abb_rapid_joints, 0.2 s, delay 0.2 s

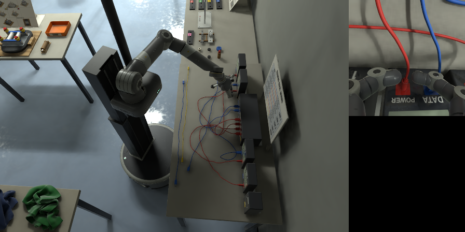R joints -95 93 -62 94 -49 -48 62, 514 498 41, 39 26 -88, -44 89 7, 15, tips 0 -21 158, 30 122 160, 0 18 161, -30 126 156. Torso joints 920. Base. Camera 731 -588 1507, -30 42 -86, 89 45 -8
MoveAbsJ [-95.4,92.6,-62.2,93.8,-48.9,-47.8,61.7], vmax, fine, tool0;
g_MoveTo 15.2;
Set_thumb [0.0,-20.9,158.1];
Set_index [30.3,121.7,159.7];
Set_middle [0.0,17.6,160.5];
Set_ring [-30.3,125.7,155.8];
Set_torso [919.6];
Set_base [0.0,0.0,0.0];

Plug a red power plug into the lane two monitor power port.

g_MoveTo 5.1;
Set_thumb [0.0,-15.4,158.1];
Set_index [30.3,125.2,156.3];
Set_middle [0.0,12.7,160.3];
Set_ring [-30.3,125.5,156.0];
